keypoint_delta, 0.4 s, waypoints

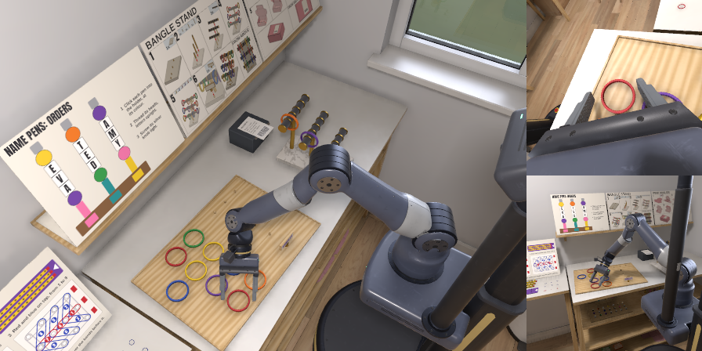R -68 1239 570, -3 71 -71, -100 0 3, 80. Base. Camera 2078, 0 77 64, 100 0 0

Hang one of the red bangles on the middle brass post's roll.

R499517500 B500500500
